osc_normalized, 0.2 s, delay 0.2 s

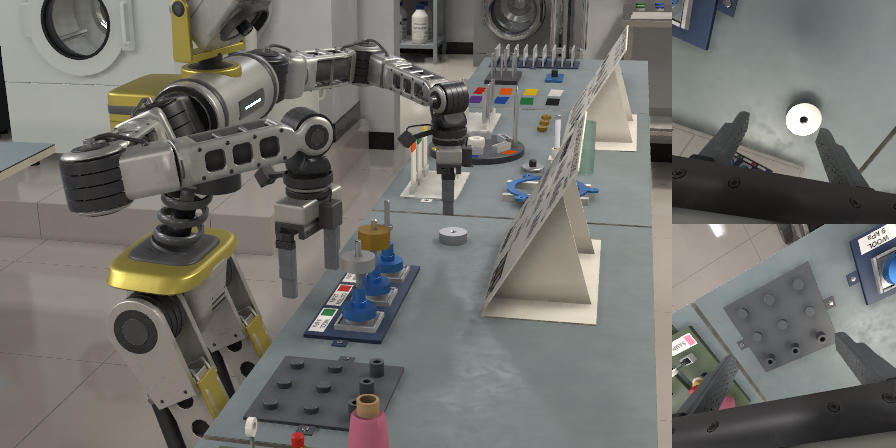R 318 -335 1002, 0 0 -100, 21 98 0, 110. L 393 307 914, -1 0 -100, -21 98 0, 76. Base. Camera 768 -1701 1567, -27 91 -32, 96 28 -2

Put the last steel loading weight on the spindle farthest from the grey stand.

[0.000, 0.000, 0.000, 0.000, 0.000, 0.000, -1.00, 0.003, 0.031, -0.092, 0.000, 0.000, 0.000, -0.38, 0.000, 0.000, 0.000]
